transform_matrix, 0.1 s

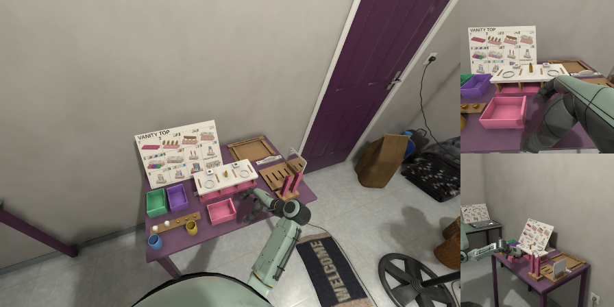R 448 -256 83, 20 55 -81, 93 -36 -1, 95, tips 19 -1 149, 30 113 150, 8 113 150, -14 48 80. Base. Head -23 43. Camera 106 -33 805, 67 -29 -69, -40 -92 0
matrix: 0.297 0.933 0.203 0.448 0.755 -0.360 0.549 -0.256 0.585 -0.009 -0.811 0.083; gripper: 0.095; thumb: 0.019 -0.001 0.149; index: 0.030 0.113 0.150; middle: 0.008 0.113 0.150; ring: -0.014 0.048 0.080
base: 0.000 0.000 0.000
head: -0.409 0.759

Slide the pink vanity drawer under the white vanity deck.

matrix: 0.170 0.978 0.122 0.476 0.777 -0.209 0.594 -0.230 0.606 -0.006 -0.795 0.085; thumb: 0.020 -0.001 0.148; middle: 0.008 0.114 0.150
head: -0.409 0.761
